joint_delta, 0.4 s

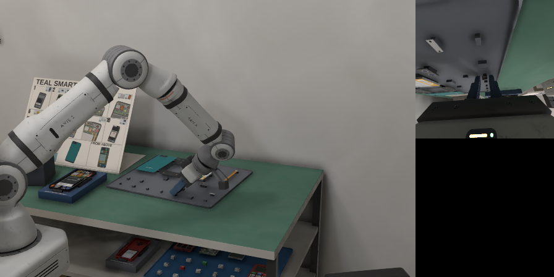R joints 38 49 89 36 73 -146, 540 -221 824, 4 68 -73, -100 5 0, 19. Torso joints 432. Base. Camera -952 -996 1539, 87 39 -31, 41 -91 -1

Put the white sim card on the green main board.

R494462512469478527500 B500500500
